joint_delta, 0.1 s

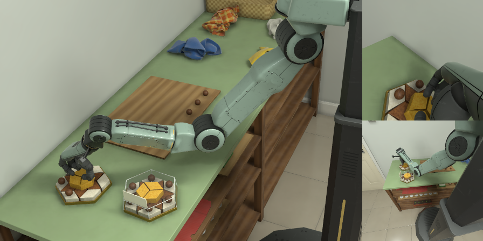R joints -32 39 71 -21 -78 35, 727 341 850, 0 0 -100, 100 -7 0, 19, tips 22 30 128, 23 83 130, 8 52 90, -13 49 80. Torso joints 582. Base. Camera -228 1336 1996, 39 -72 -58, -90 -42 -8

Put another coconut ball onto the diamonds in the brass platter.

R529446604520459455501t500499500i500500500m500500499r500500500 B500500500
